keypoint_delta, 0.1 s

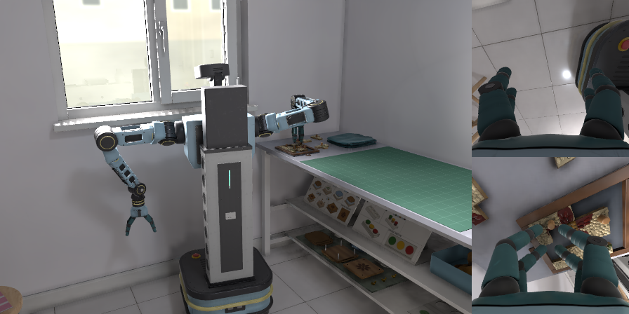R 337 566 2290, 0 100 0, 3 0 -100, 22, tips 19 -19 131, 19 19 131, -19 14 131, -19 -13 131. L -490 908 1875, 0 100 0, 97 0 26, 112, tips 19 66 131, 19 -66 131, -19 -66 131, -19 66 131. Base. Camera 1365, -1 28 96, 100 2 0

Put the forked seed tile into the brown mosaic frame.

R502482506495500509504500491t500495500i500504500m500509500r500490500 L500500500 B500500500
